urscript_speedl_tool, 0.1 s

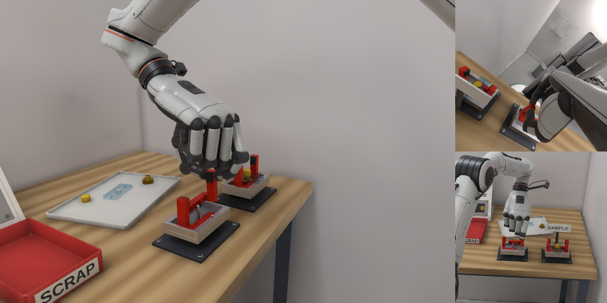R -28 207 515, 6 100 -7, 87 -8 -49, 2, tips 24 50 154, 26 81 156, 9 64 89, -15 61 79, -31 59 73. Camera 299, 0 28 96, 100 0 0

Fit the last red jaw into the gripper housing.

speedl(in_tool([-0.002, 0.001, 0.022, -0.13, -0.06, 0.00]), a=5)
rq_move(255)
set_thumb([0.000, 0.000, 0.000])
set_index([0.000, 0.000, 0.000])
set_middle([0.000, 0.000, 0.000])
set_ring([0.000, 0.000, 0.000])
set_little([0.000, 0.000, 0.000])
